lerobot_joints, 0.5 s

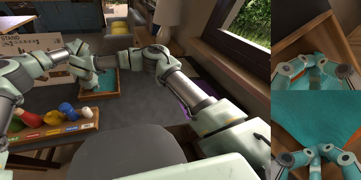R joints 93 -8 -96 79 -140 92 66, 555 166 40, 44 12 -89, -90 7 -43, 0, tips 0 -3 146, 7 4 149, -8 3 150. L joints 93 22 -100 62 -127 70 27, 755 181 39, 54 2 -84, 84 -3 54, 0, tips 0 5 149, 6 -5 148, -5 -5 149. Torso joints 237. Base. Head -10 48. Camera 104 -12 470, 65 -12 -75, -17 -98 0
{"right_j1.pos": 92.7, "right_j2.pos": -7.8, "right_j3.pos": -95.5, "right_j4.pos": 78.7, "right_j5.pos": -139.9, "right_j6.pos": 91.6, "right_j7.pos": 65.5, "right_grip.pos": 0, "right_thumb_x.pos": 0.0, "right_thumb_y.pos": -3.0, "right_thumb_z.pos": 146.3, "right_index_x.pos": 7.4, "right_index_y.pos": 4.1, "right_index_z.pos": 149.0, "right_middle_x.pos": -7.5, "right_middle_y.pos": 2.9, "right_middle_z.pos": 150.2, "left_j1.pos": 92.7, "left_j2.pos": 22.3, "left_j3.pos": -100.3, "left_j4.pos": 62.2, "left_j5.pos": -127.3, "left_j6.pos": 69.5, "left_j7.pos": 27.2, "left_grip.pos": 0, "left_thumb_x.pos": 0.0, "left_thumb_y.pos": 4.6, "left_thumb_z.pos": 148.7, "left_index_x.pos": 5.7, "left_index_y.pos": -4.6, "left_index_z.pos": 148.4, "left_middle_x.pos": -5.3, "left_middle_y.pos": -4.8, "left_middle_z.pos": 149.2, "t1.pos": 236.8, "forward.pos": 0.0, "left.pos": 0.0, "turn_left.pos": 0.0, "pan.pos": -10.0, "tilt.pos": 48.1}

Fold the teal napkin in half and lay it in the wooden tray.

{"right_j1.pos": 94.4, "right_j2.pos": -7.3, "right_j3.pos": -94.8, "right_j4.pos": 79.4, "right_j5.pos": -138.8, "right_j6.pos": 92.6, "right_j7.pos": 64.9, "right_grip.pos": 7, "right_thumb_x.pos": 0.0, "right_thumb_y.pos": 7.9, "right_thumb_z.pos": 140.2, "right_index_x.pos": -12.8, "right_index_y.pos": -7.1, "right_index_z.pos": 136.0, "right_middle_x.pos": 14.3, "right_middle_y.pos": -7.9, "right_middle_z.pos": 136.0, "left_j1.pos": 94.1, "left_j2.pos": 22.0, "left_j3.pos": -100.3, "left_j4.pos": 62.2, "left_j5.pos": -126.6, "left_j6.pos": 70.9, "left_j7.pos": 26.3, "left_grip.pos": 7, "left_thumb_x.pos": 0.0, "left_thumb_y.pos": -11.3, "left_thumb_z.pos": 140.0, "left_index_x.pos": -10.8, "left_index_y.pos": 6.6, "left_index_z.pos": 136.7, "left_middle_x.pos": 13.3, "left_middle_y.pos": 7.7, "left_middle_z.pos": 136.3, "t1.pos": 236.8, "forward.pos": 0.0, "left.pos": 0.1, "turn_left.pos": 0.0, "pan.pos": -10.1, "tilt.pos": 48.1}
